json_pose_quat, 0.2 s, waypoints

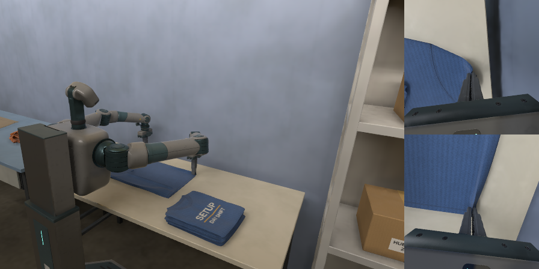R 734 -216 822, -1 0 -100, 100 9 -1, 4. L 806 301 838, 0 0 -100, 100 9 0, 2. Base. Camera -666 -1124 1664, 81 49 -32, 53 -84 5
{"right": {"position": [0.734, -0.216, 0.822], "rotation": [0.001, -0.674, -0.739, 0.003], "gripper": 0.004}, "left": {"position": [0.806, 0.301, 0.838], "rotation": [0.000, -0.673, -0.740, -0.001], "gripper": 0.002}, "base": [0.000, 0.000, 0.000]}

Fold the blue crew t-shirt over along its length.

{"right": {"position": [0.726, -0.217, 0.841], "rotation": [-0.016, -0.673, -0.739, -0.016], "gripper": 0.002}, "left": {"position": [0.782, 0.299, 0.885], "rotation": [-0.002, -0.675, -0.737, -0.003], "gripper": 0.001}}
